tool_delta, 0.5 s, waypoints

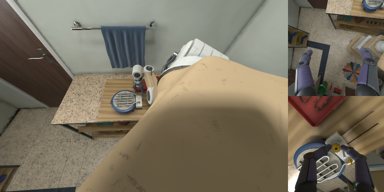R -35 662 486, 0 100 1, 78 0 -62, 22, tips 0 -19 146, 0 20 147. L -360 196 -198, -25 90 35, 94 15 29, 126, tips 0 75 146, 0 -74 147. Base. Head -63 55. Camera 787, 1 82 57, 100 -2 0

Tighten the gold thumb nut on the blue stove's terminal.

R500500500500500570481t500520491i500472487 L500500500 B500500500 E501500
